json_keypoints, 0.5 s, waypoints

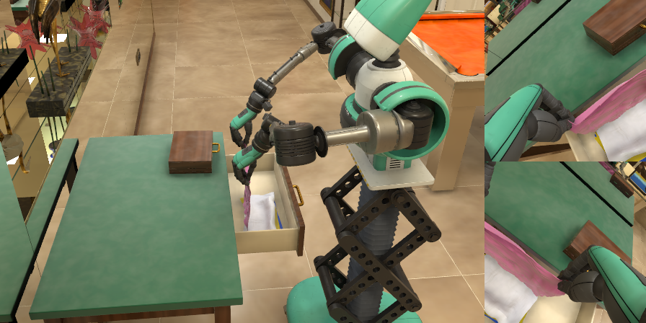R 385 -292 905, -13 6 -99, 99 11 -12, 0, tips 15 46 124, 22 53 126, 5 49 126, -13 47 121, -27 49 110. L 394 -87 902, -13 -5 -99, -99 10 12, 0, tips 14 -46 123, 22 -51 126, 5 -50 127, -13 -47 121, -27 -49 109. Base. Camera 531 1254 1806, -8 -84 -53, -100 9 0
{"right": {"points": [400.5, -299.3, 1023.7, 374.9, -293.5, 906.2, 394.6, -291.4, 903.7], "thumb": [15.2, 45.7, 123.8], "index": [21.8, 52.9, 126.4], "middle": [5.1, 49.3, 126.1], "ring": [-12.5, 47.0, 121.4], "little": [-27.3, 49.4, 109.6]}, "left": {"points": [409.2, -80.7, 1020.3, 383.8, -86.2, 902.8, 403.5, -88.2, 900.3], "thumb": [13.6, -45.8, 123.1], "index": [21.9, -51.2, 126.0], "middle": [4.6, -49.9, 126.8], "ring": [-12.9, -46.8, 121.2], "little": [-27.1, -49.3, 108.7]}, "base": [0.0, 0.0, 0.000]}

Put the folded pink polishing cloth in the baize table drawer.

{"right": {"points": [304.0, -296.2, 896.0, 262.1, -293.3, 783.1, 281.2, -290.9, 777.8], "thumb": [20.4, 79.8, 104.0], "index": [18.9, 27.9, 114.8], "middle": [5.0, 37.0, 119.4], "ring": [-12.5, 46.7, 121.1], "little": [-27.3, 49.9, 109.6]}, "left": {"points": [305.5, -83.0, 893.3, 263.3, -87.4, 780.6, 282.4, -89.5, 775.3], "thumb": [19.9, -77.1, 104.5], "index": [18.0, -28.1, 114.3], "middle": [5.5, -37.5, 119.4], "ring": [-12.9, -47.1, 121.6], "little": [-27.5, -49.7, 109.2]}}
